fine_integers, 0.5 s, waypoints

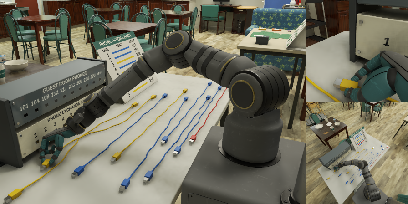R 603 140 834, -12 66 -74, 98 18 0, 4, tips 13 28 104, 14 52 105, 5 37 57. Base. Camera 39 632 1312, 38 -84 -39, -91 -41 0
60302,13961,83373,-16026,-19307,-6126,372,1302,2777,10426,1376,5154,10520,530,3665,5718,0,0,0

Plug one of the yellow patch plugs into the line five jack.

60486,12076,85992,-17533,-18292,-6719,0,1383,3780,10151,1494,4245,10217,532,3669,5427,15,26,-2
